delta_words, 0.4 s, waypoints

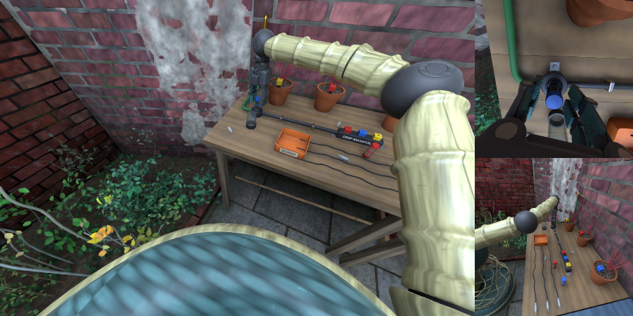R 100 399 716, 0 100 0, 77 0 -64, 48. Camera 479, 0 76 65, 100 0 0

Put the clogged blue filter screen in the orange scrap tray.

R up 1 tipaway 0 close 26
